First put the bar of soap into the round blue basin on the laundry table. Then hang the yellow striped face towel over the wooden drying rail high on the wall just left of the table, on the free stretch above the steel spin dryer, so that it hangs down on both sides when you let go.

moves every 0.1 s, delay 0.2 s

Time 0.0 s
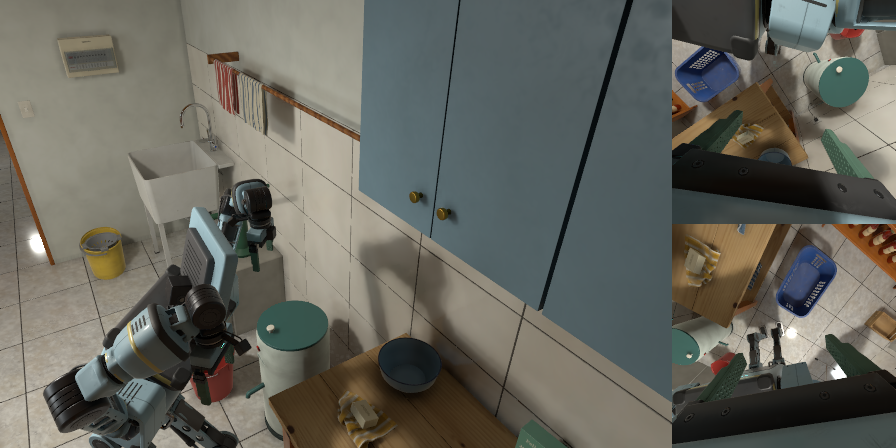C530 R431710438501600500477500403110e369692411 L440717566500600500523500597110e408698626

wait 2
L501500502499498500500
L502500504498496500500
L503501507497494500500
L504501510496491501500
L504501513495488501500
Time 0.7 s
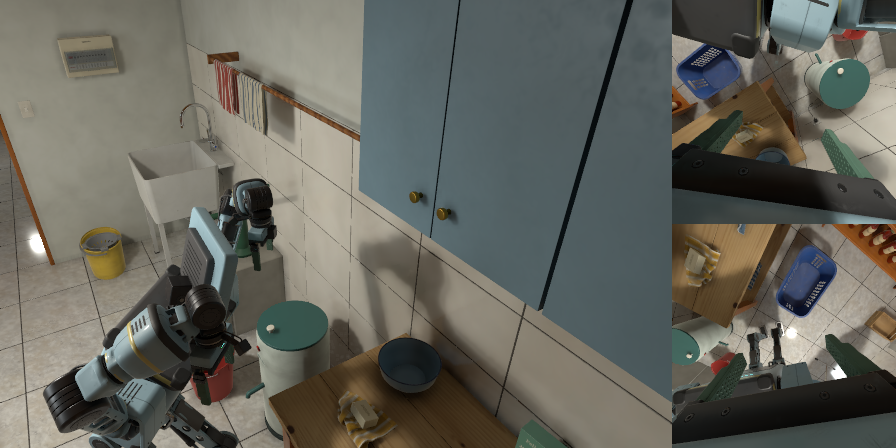C530 R431710438501600500477500403110e369692411 L440717568500600497518503598110e408699628

L505502515494486501500e492509513
L507503517493484502500e490510515
L507504519492482503500e492514517
L508506521491480504500e493518519
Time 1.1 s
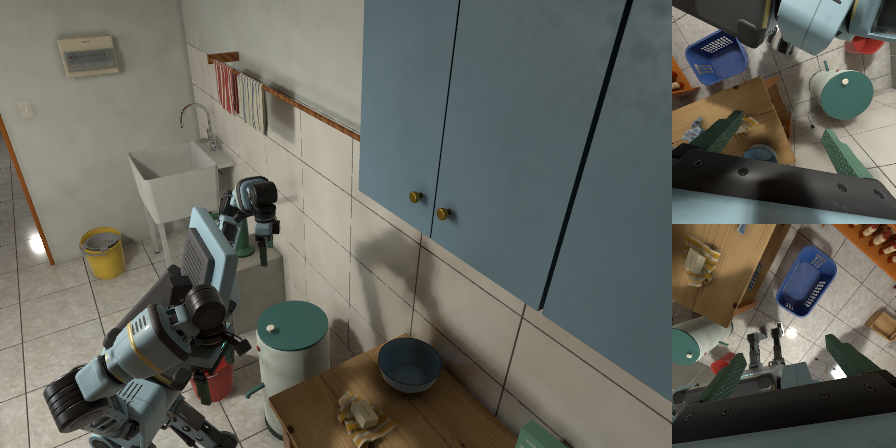C530 R431710438501600500477500403110e369692411 L443718574499599488497512599110e405703634

L509508522490478505500e493520520
L510510523489477506500e493523521
L510512523488477507500e495526522
L511515523487476509500e496529521
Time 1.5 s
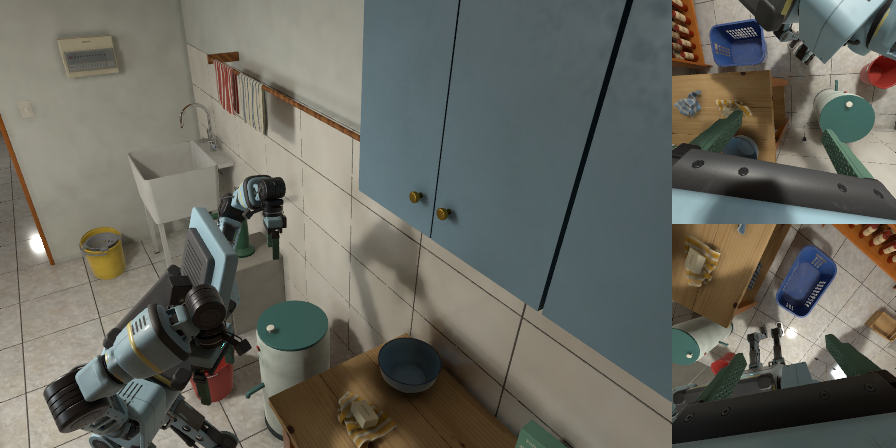C530 R431710439501600500477500403110e369693411 L446720582498597475468524592110e402709640

L512518522487476512500e498532520
L512521519486476514500e501534519
L513523515486477516500e503536517
L514525511487478518500e506538515
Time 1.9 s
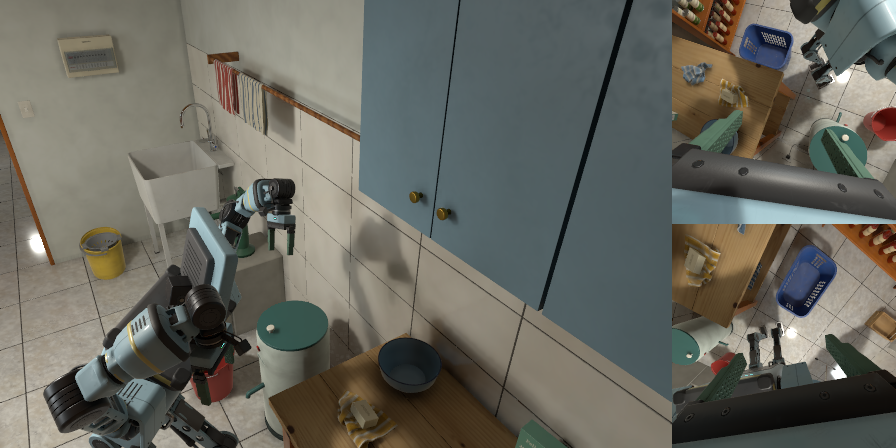C530 R431710439501600500477500403110e369692411 L452729593496588452430532564110e401726652

L515527507487480520500e509539512
L516528502487482521500e512539509
L517530496488483523500e516541506
L519530490489485524500e522540502
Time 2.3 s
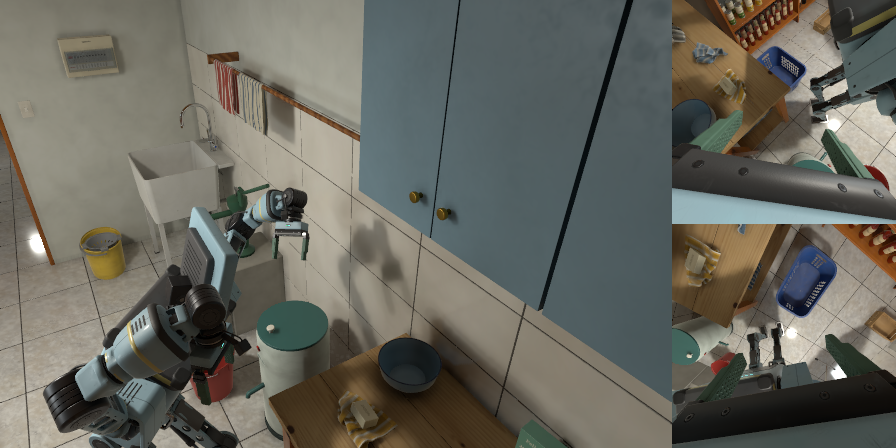C530 R431710439501600500477500403110e369692411 L457739596490575435409520537110e403739656

L522532485491487525500e525541498
Re499500500 L526533481493488524500e530541493
L531534476495489522500e534540488
L535533471498491519500e537534483
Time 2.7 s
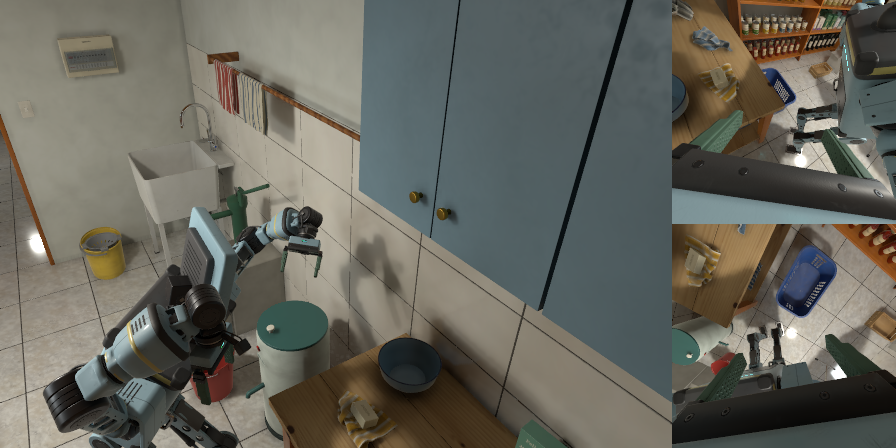C530 R431710439501600500477500403110e369692411 L466753591481559421402488515110e412757658

L538534469501492517500e537529479
L540534466503492513500e538525475
L541534463505492510500e538522471
L539534461507493508500e536518469
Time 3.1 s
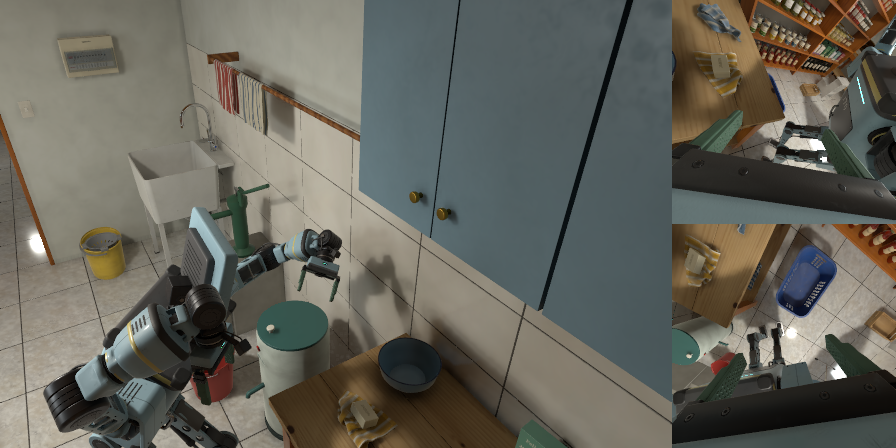C530 R431710439501600500477500403110e369692411 L481767578476551417408461502110e428773650

L537532459508494506500e534512467
L534530458509494505500
L530528457511495503500
L526526456511495502500
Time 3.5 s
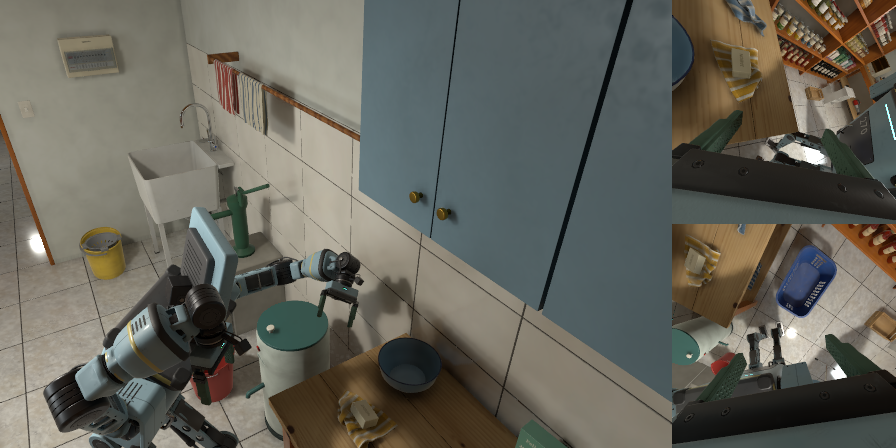C530 R431710439501600500477500403110e369692411 L500783557478558422414450487110e448781632

L523523456511495501500
L520520459512496499500
L517517462512496498500
L515515464511496497500
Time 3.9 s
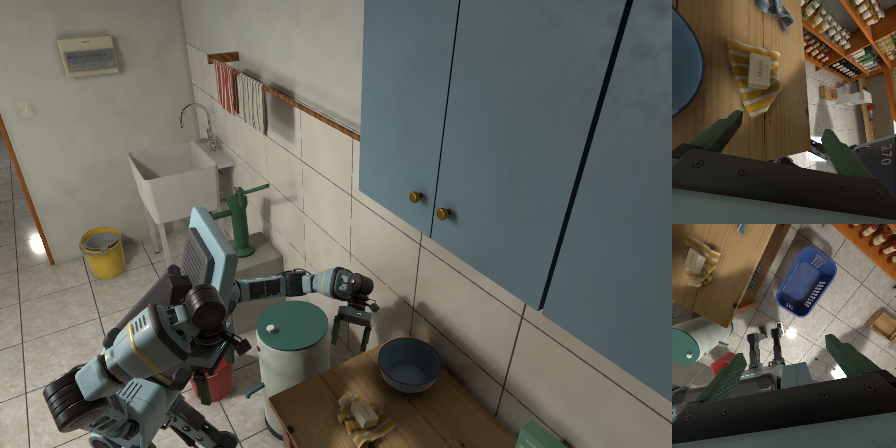C530 R431710439501600500477500403110e369692411 L509792540480569430417451475110e458782620

L513512467511497497500
L511510470510497496500
L509508473509497496500e510488475
L508506477509498496500
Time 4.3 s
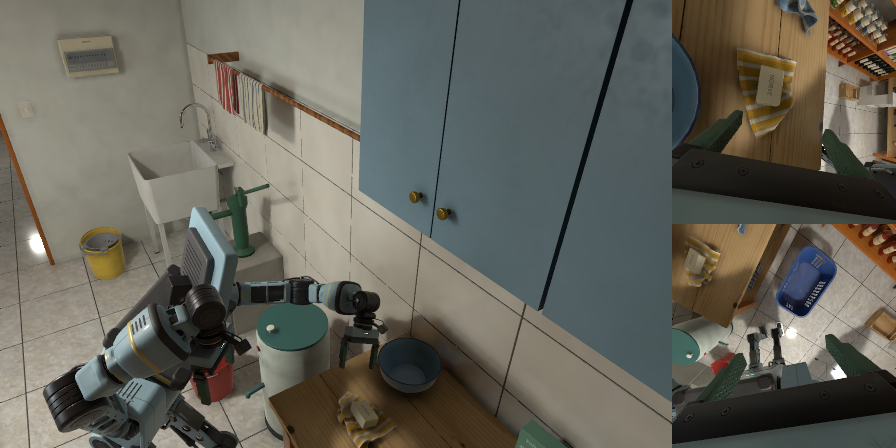C530 R431710439501600500477500403110e369692411 L515798525486581443416459464110e465779605

L507504480508498496500
L506503484506498496500
L505502487504498496500
L503501490503499497500
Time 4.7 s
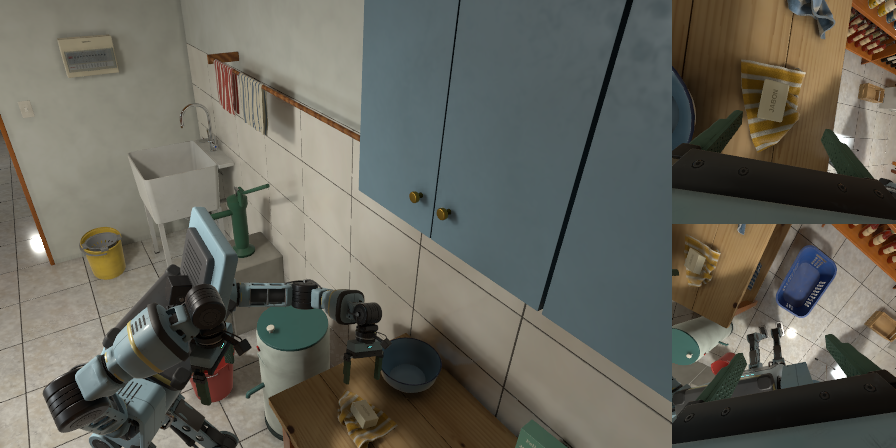C530 R431710438501600500477500403110e369692411 L518801515492588453415469456110e469774594

L502501493503499498500
L501500497
L500500499
L500500500
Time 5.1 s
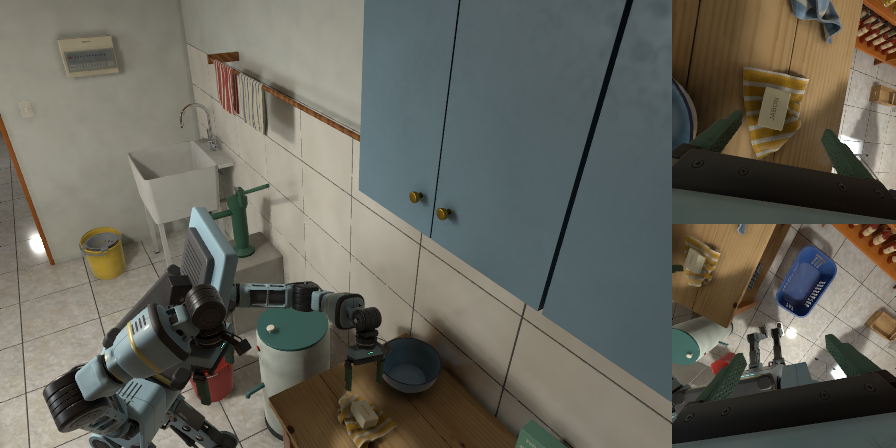C530 R431710438501600500477500403110e369692411 L520801511497590457415475453110e470773589

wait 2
L501506498500500499495
L502513497499500499480
L504524494499501499500
L506533492498501499485
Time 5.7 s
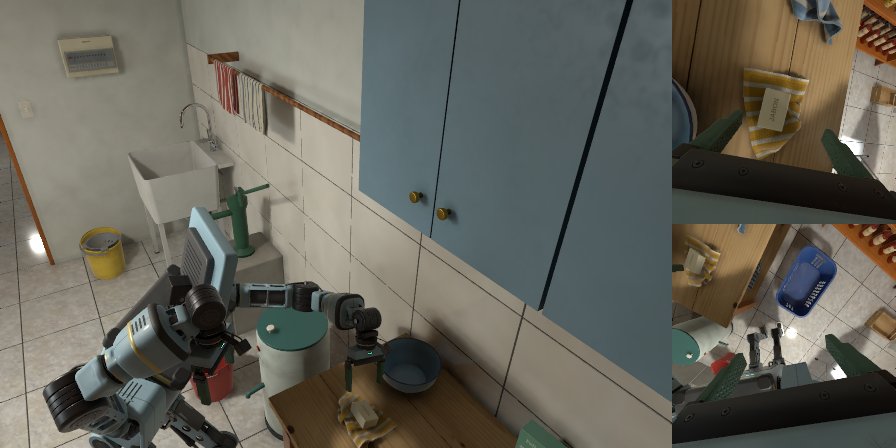C530 R431710439501600500477500403110e369692411 L520803510498590457415475453103e470774589

L504537491498500498500
L502537492
L499531494499500499500
L497525496
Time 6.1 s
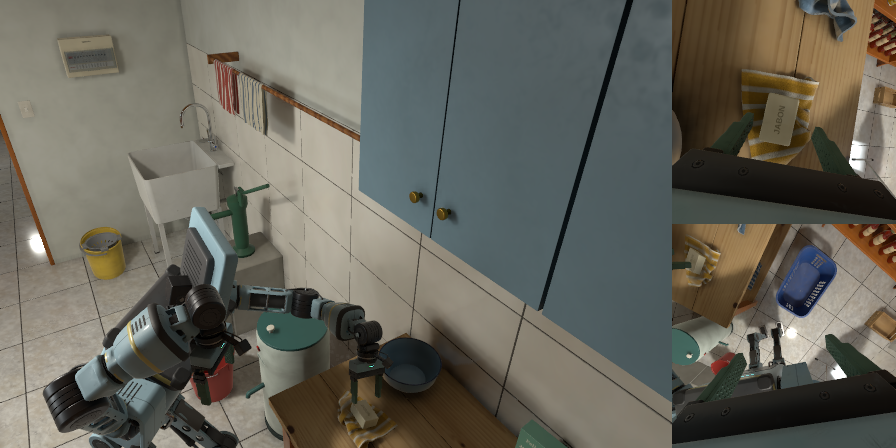C530 R431710438501600500477500403110e369692411 L522815507499589455414476455081e469779587

L497517498
L498510498
L499504499
hold
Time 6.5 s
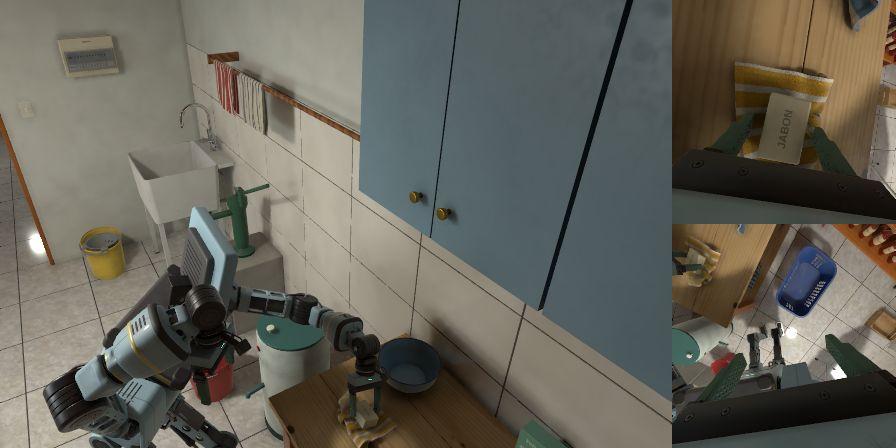C530 R431710439501600500477500403110e369692411 L521827505499589454414476455081e468785586

hold
L500500500500500500463
hold
hold
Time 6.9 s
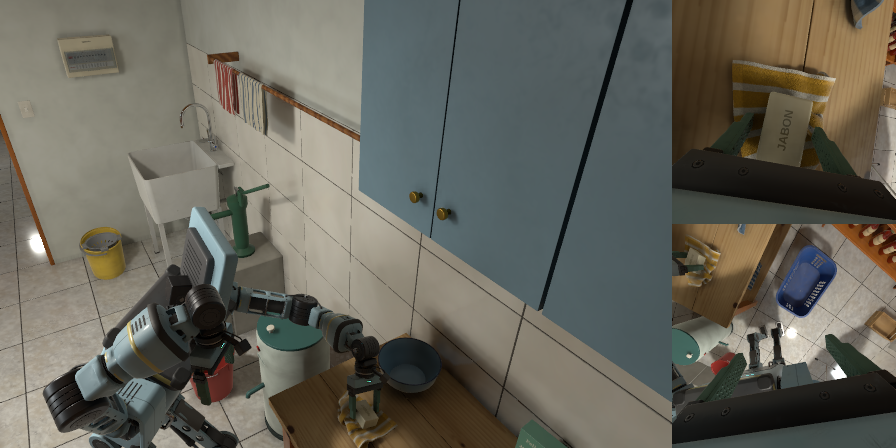C530 R431710439501600500477500403110e369692411 L520828505499589454414476455081e468786586

hold
hold
hold
L500494500
L501486500500499500500
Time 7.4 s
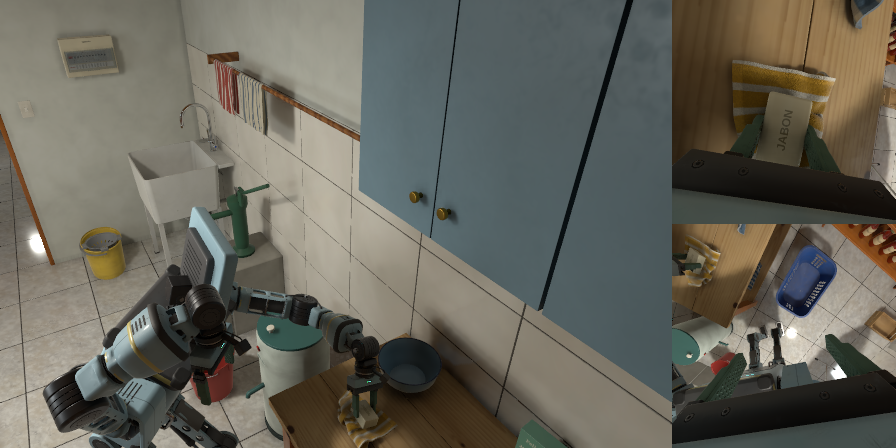C530 R431710439501600500477500403110e369692411 L520828505499589454414476455054e468786586

L501474500501497499500
L501463501501495499500
L502457503501493499500
L506456506502491499500
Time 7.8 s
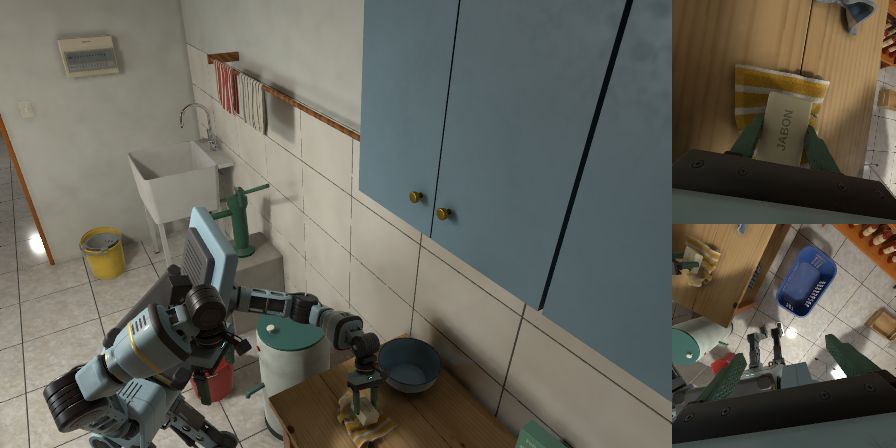C530 R431710439501600500477500403110e369692411 L521820505501589455415477452054e469781587

L514461513503488499500
L521469520504485498500
L526482526504484498500
L529492529504484498500
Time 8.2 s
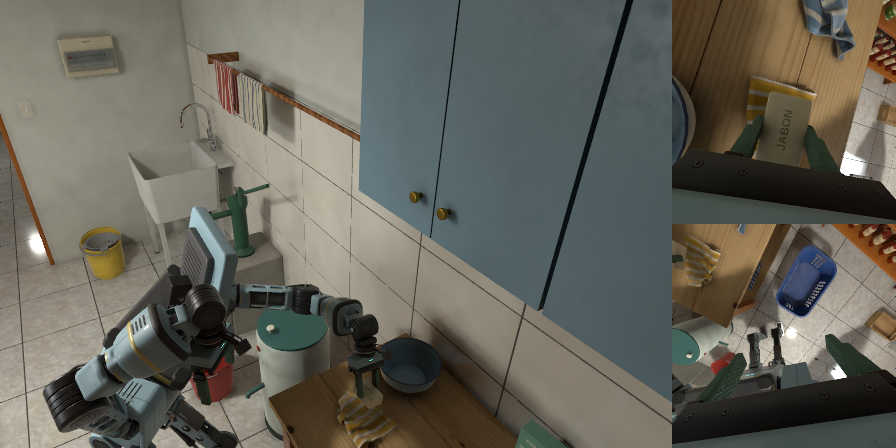C530 R431710438501600500477500403110e369692411 L524804508508590458422480441054e470773588

L531499531504483498500
L531502532504483497500
L531504532504483497500
L531504532504483497500
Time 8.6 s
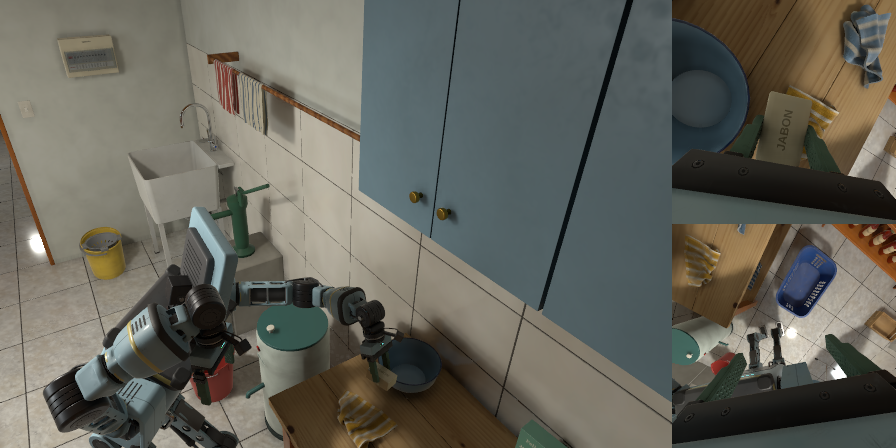C530 R431710439501600500477500403110e369692411 L536799520520592467439486422054e470768589

L531504532504483498500
L530504532504484498500
L529503530504484497500
L526502527504485497500
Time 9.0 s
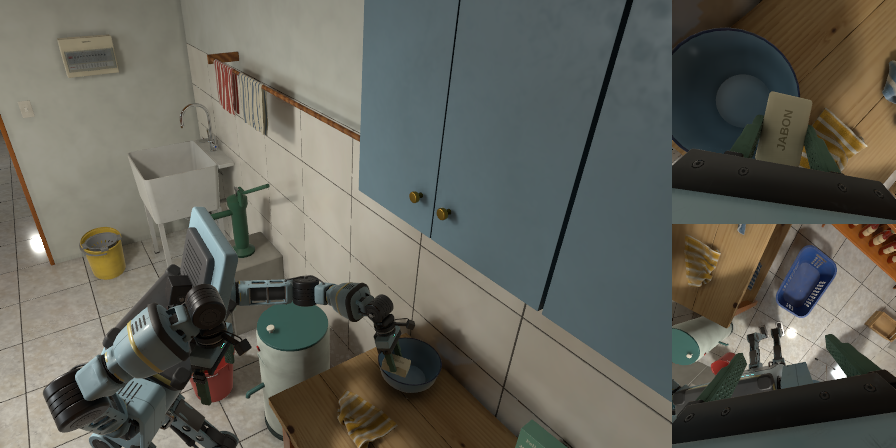C530 R431710439501600500477500403110e369692411 L550801534530593480460493408054e471766588

L519502520503490498500
L512501512502494499500
L506500505501497499500
hold
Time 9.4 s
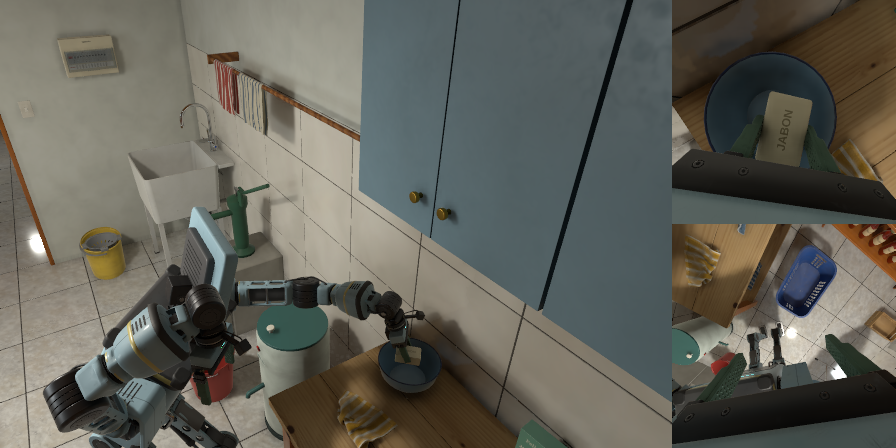C530 R431710439501600500477500403110e369692411 L562803547536593492481499402054e471762581

hold
L500506501
L501513502
L502525503500499500500
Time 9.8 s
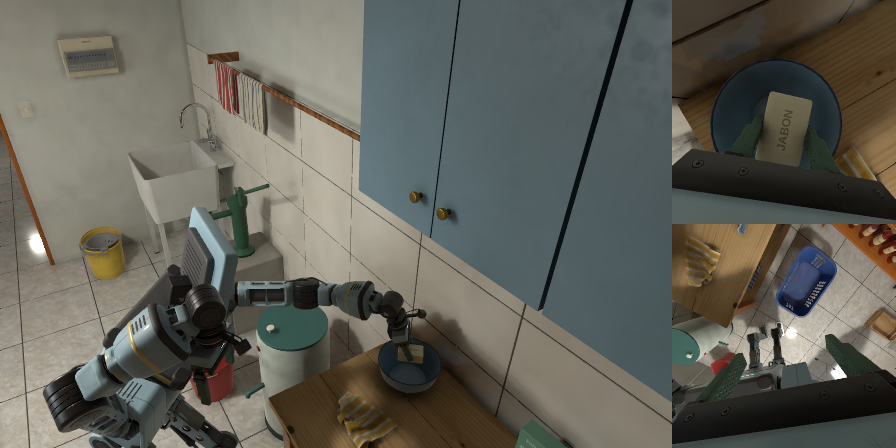C530 R431710439501600500477500403110e369692411 L563803547537593493483500402054e471763581

L503534505
L503539505500499500500
L503536504500499500500
L501528502
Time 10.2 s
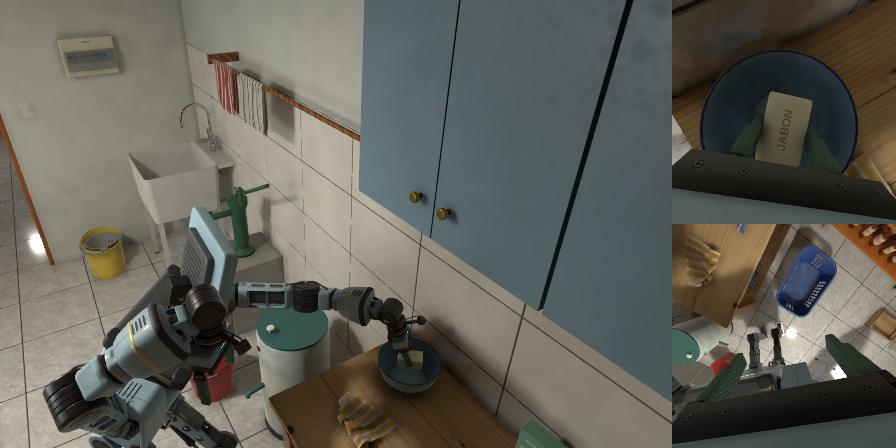C530 R431710439501600500477500403110e369692411 L563813549537593494484500401054e471767581

L500520501
L500511500
L500507500
hold
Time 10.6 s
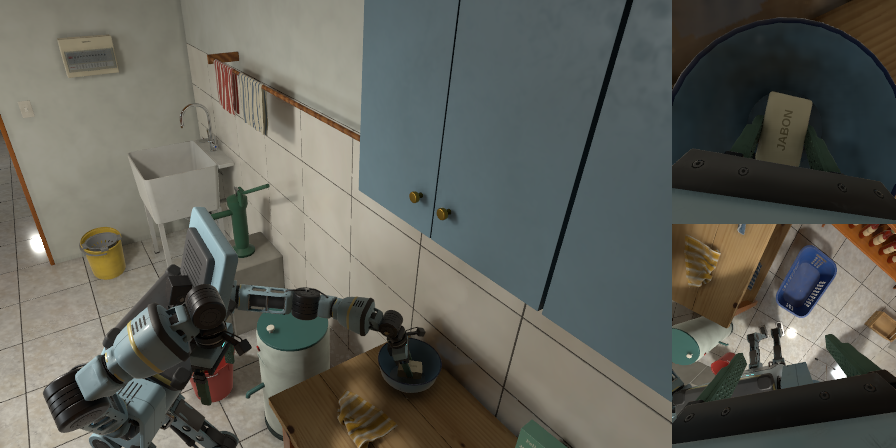C530 R431710439501600500477500403110e369692411 L564827550537593494484500401054e471773579

hold
hold
hold
hold
L500501500
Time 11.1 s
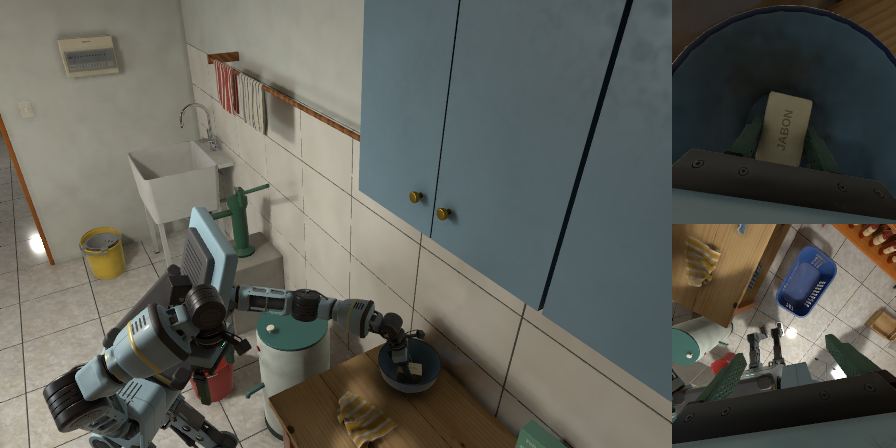C530 R431710439501600500477500403110e369692411 L564828550537593494484500401054e471774579

L500503500
L500505500
L500504499
L499499500
L499499500
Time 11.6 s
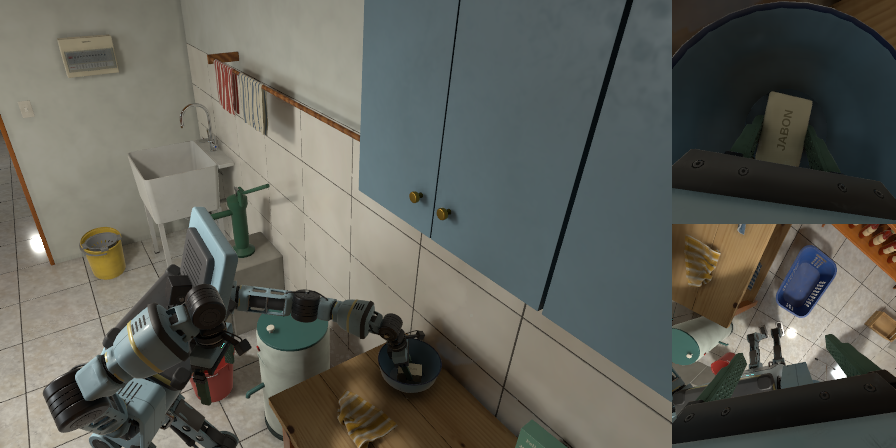C530 R431710439501600500477500403110e369692411 L564829550537593494484500401054e471774578

hold
hold
hold
hold
L500499499500500500510
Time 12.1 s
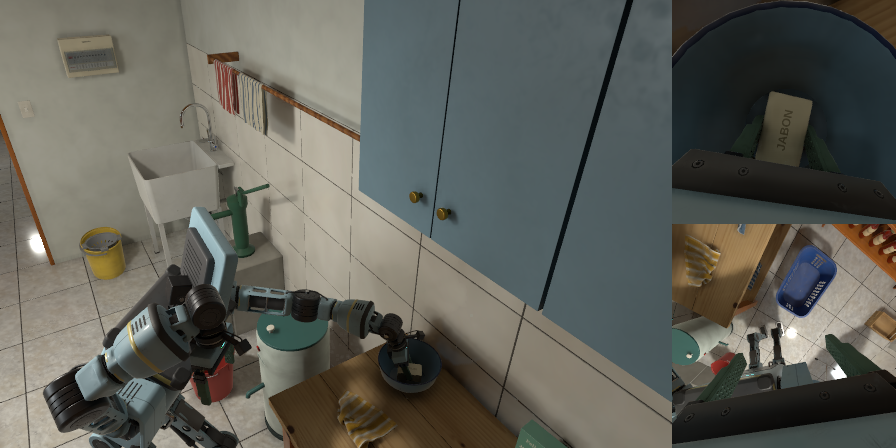C530 R431710439501600500477500403110e369692411 L564829550537593494484500401054e471774578

L500499500500500500518
L500498500
L500497500
L499492500
L498485500
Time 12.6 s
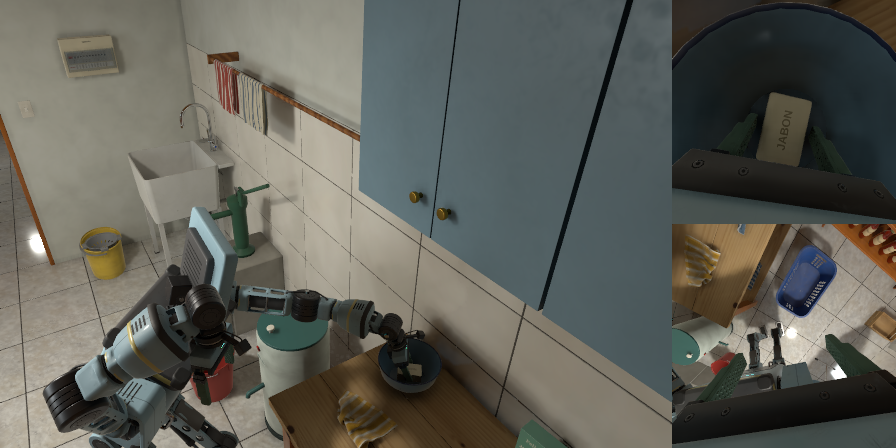C530 R431710439501600500477500403110e369692411 L564829550537593494484500401072e471774578

L497472501501502501500
L495461500501503502500
L491456496501504503497
L485458491502506504490
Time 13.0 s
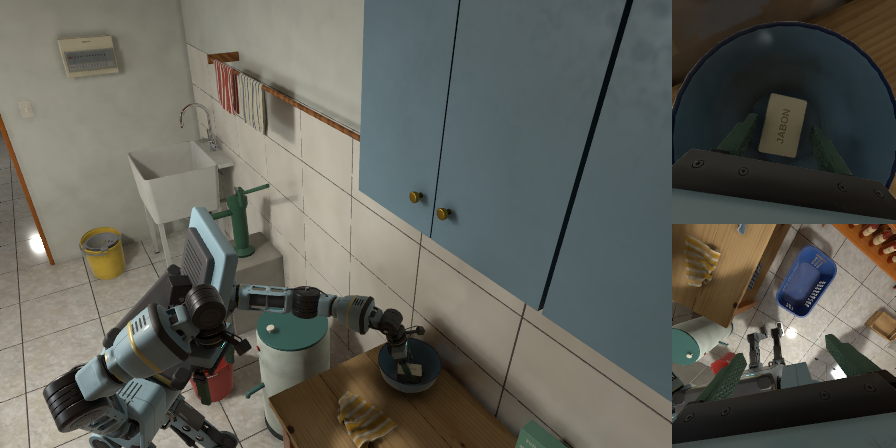C530 R431710439501600500477500403110e369692411 L563819550536593494483501402072e471769581

L476470479503510506500
L468486468504514509492
L464500461504516510500
L463509459504516510492
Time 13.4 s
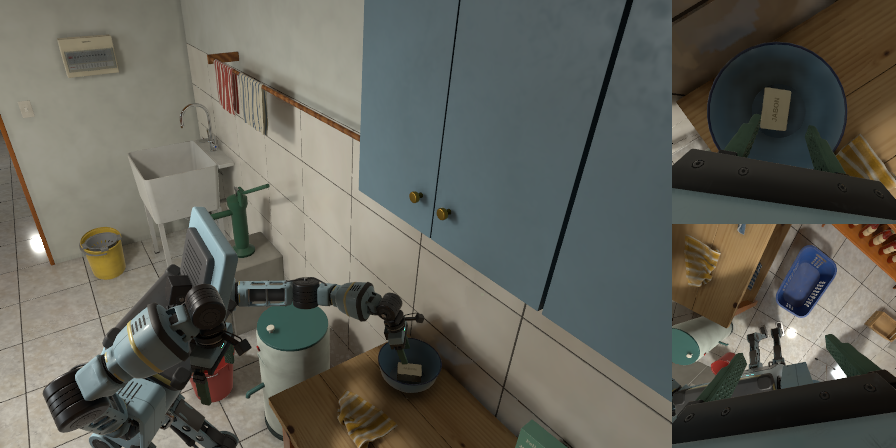C530 R431710439501600500477500403110e369692411 L557805546530595494474502404062e471763583

L462513460505515510500
L462511460505515510492
L464510461504515509500
L467510464504514508500
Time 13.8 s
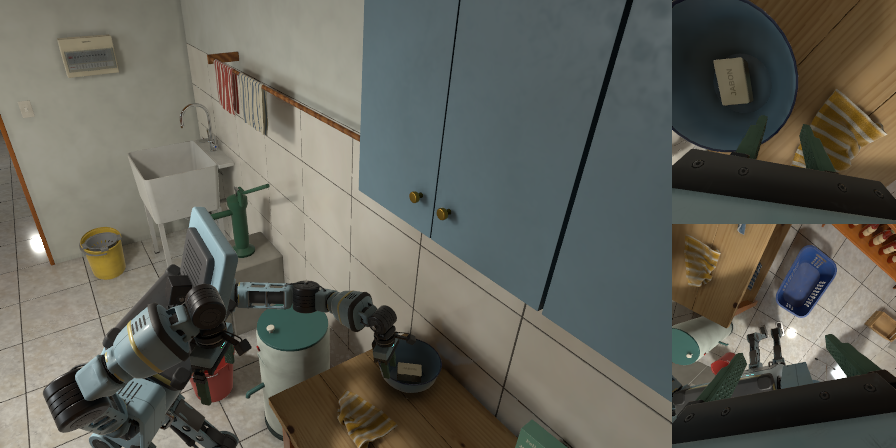C530 R431710439501600500477500403110e369692411 L541807528515599495451503413046e471764577

L475508474503510507500
L485505484502506505500
L494502493500503502500
L498500498500501500497
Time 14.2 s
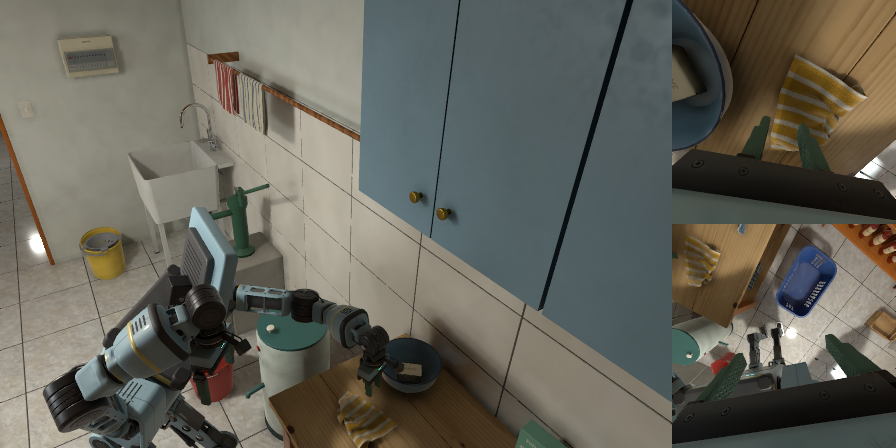C530 R431710438501600500477500403110e369692411 L527811513502600499435501424038e471766568

L500500501500500500500
hold
L500500500
hold
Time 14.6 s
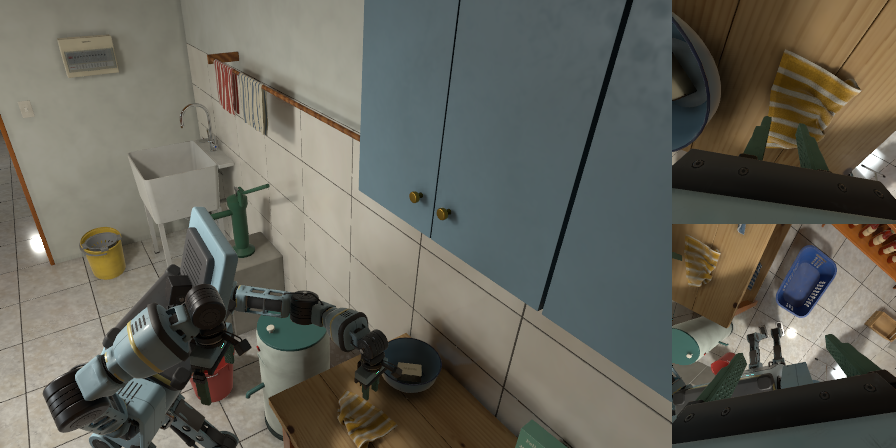C530 R431710439501600500477500403110e369692411 L525811512500600500433500426035e471766566

hold
L501505500500499500500
L501512501500498500500
L502521501500496500500
L502528501500495500500
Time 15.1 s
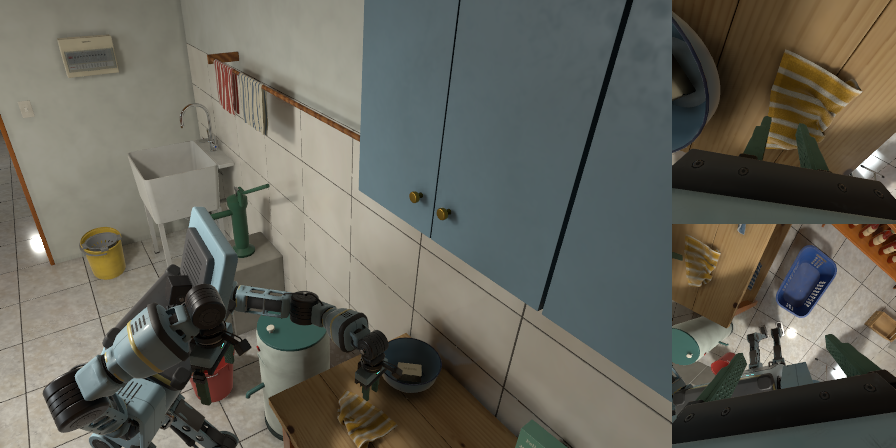C530 R431710439501600500477500403110e369692411 L525814512500600500434500425035e471767566

L501531501
L501528501500498500500
L501524500
L500520500
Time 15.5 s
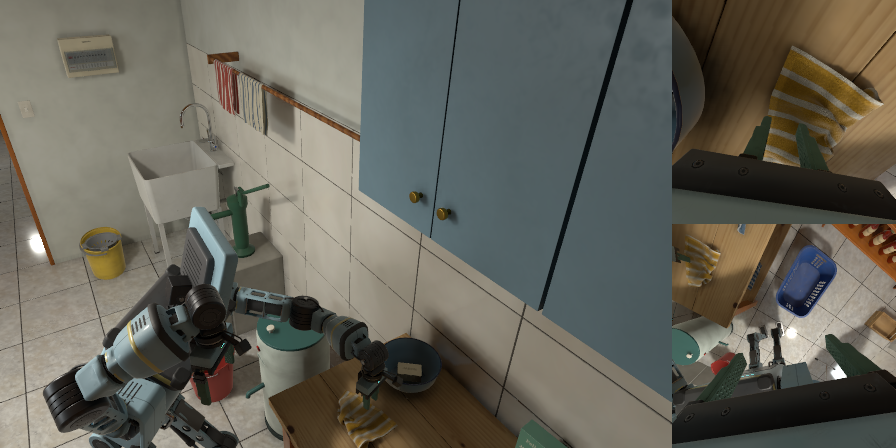C530 R431710439501600500477500403110e369692411 L526825512500600500437500422035e470772566

L500514500
L500508500
hold
L500501500
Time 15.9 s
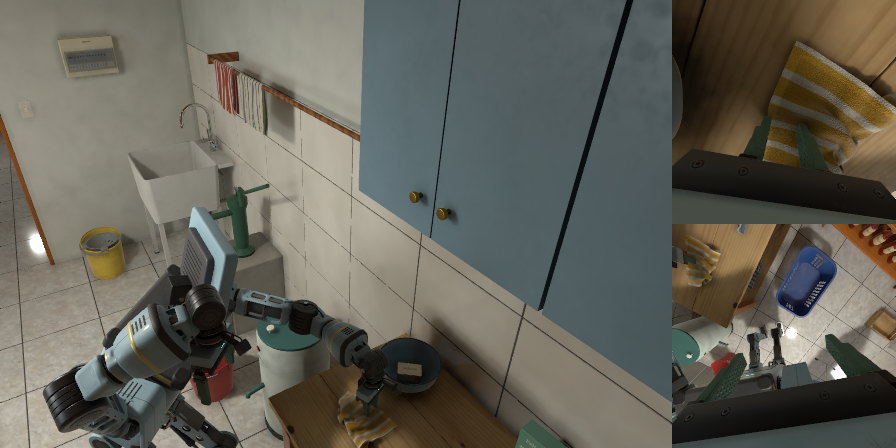C530 R431710439501600500477500403110e369692411 L526832512500600500438500422035e469776565

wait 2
L500501500
L500502500
L500503500
L500503500
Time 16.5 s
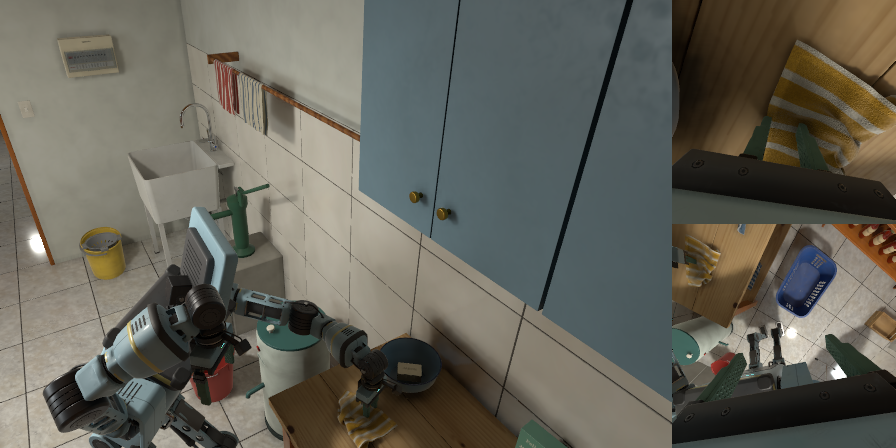C530 R431710439501600500477500403110e369692411 L526833512500600500438500422035e469777565

L500504500
L500504500
hold
hold
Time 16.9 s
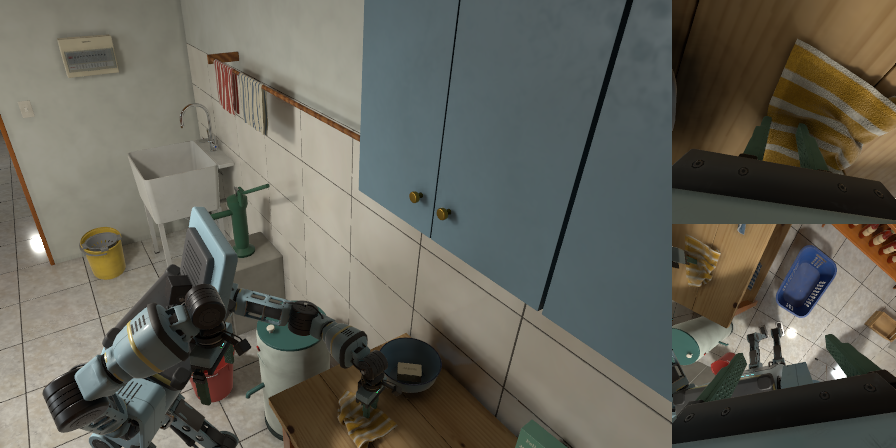C530 R431710439501600500477500403110e369692411 L526834512500600500438500422035e469777565

L500504500500500500492
L499504499
L499503499500500500490
L499503499
L499504499500500500490
